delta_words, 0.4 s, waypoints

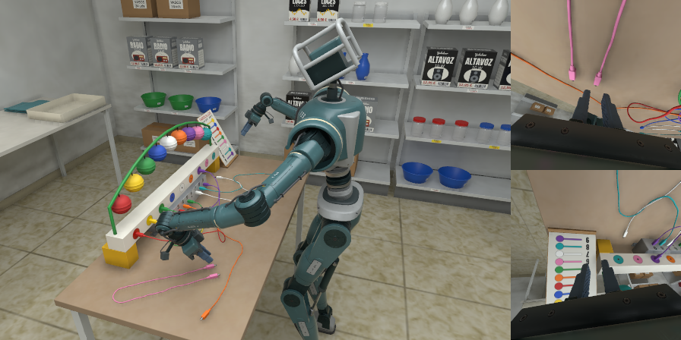R -65 687 1756, -56 82 -4, 7 0 -100, 22. L -169 838 966, 54 82 20, -34 0 94, 22. Base. Camera 890, 0 46 89, 100 1 0

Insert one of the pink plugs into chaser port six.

L left 1 down 32 near 1 tipaway 0 close 22 B500500500
